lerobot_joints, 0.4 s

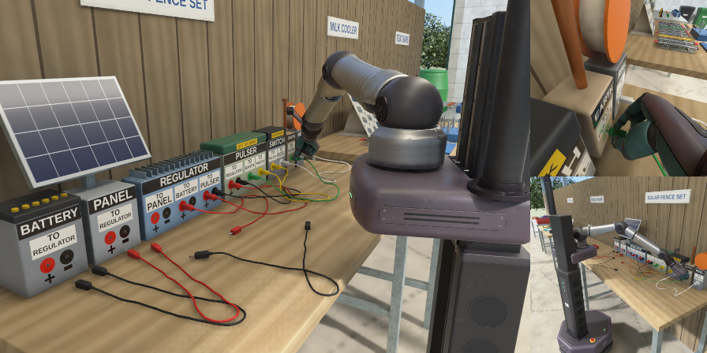R joints 68 80 -6 39 0 14 54, 352 -763 60, 50 -18 -85, -34 -94 0, 0, tips 11 37 123, 16 60 125, 7 45 63, -10 43 56, -22 42 51. Torso joints 742. Base. Camera 174 799 425, 18 -94 -27, -98 -19 0
{"j1.pos": 68.5, "j2.pos": 80.2, "j3.pos": -5.9, "j4.pos": 39.0, "j5.pos": -0.3, "j6.pos": 13.7, "j7.pos": 54.3, "grip.pos": 0, "thumb_x.pos": 11.2, "thumb_y.pos": 37.3, "thumb_z.pos": 123.2, "index_x.pos": 15.6, "index_y.pos": 59.7, "index_z.pos": 125.1, "middle_x.pos": 6.9, "middle_y.pos": 45.2, "middle_z.pos": 63.0, "ring_x.pos": -10.0, "ring_y.pos": 43.5, "ring_z.pos": 55.6, "little_x.pos": -22.0, "little_y.pos": 42.0, "little_z.pos": 51.0, "t1.pos": 742.4, "forward.pos": 0.0, "left.pos": 0.0, "turn_left.pos": 0.0}

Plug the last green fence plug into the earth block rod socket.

{"j1.pos": 68.6, "j2.pos": 80.3, "j3.pos": -5.1, "j4.pos": 38.9, "j5.pos": -0.3, "j6.pos": 13.2, "j7.pos": 53.6, "grip.pos": 0, "thumb_x.pos": 11.1, "thumb_y.pos": 36.3, "thumb_z.pos": 123.4, "index_x.pos": 15.5, "index_y.pos": 60.4, "index_z.pos": 125.2, "middle_x.pos": 6.9, "middle_y.pos": 45.2, "middle_z.pos": 63.1, "ring_x.pos": -10.1, "ring_y.pos": 43.7, "ring_z.pos": 55.2, "little_x.pos": -21.6, "little_y.pos": 42.0, "little_z.pos": 51.2, "t1.pos": 742.3, "forward.pos": 0.4, "left.pos": -0.1, "turn_left.pos": 0.1}
